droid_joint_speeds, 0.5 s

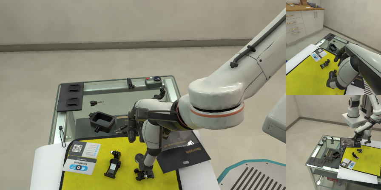R joints -77 29 89 -64 74 116, 355 609 1015, 13 35 -93, 85 -53 -7, 27, tips 23 32 155, 24 101 157, 9 62 105, -14 57 94, -30 55 84. Torso joints 533. Camera 60 905 1565, 50 -56 -66, -74 -67 0

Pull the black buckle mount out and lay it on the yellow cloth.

done
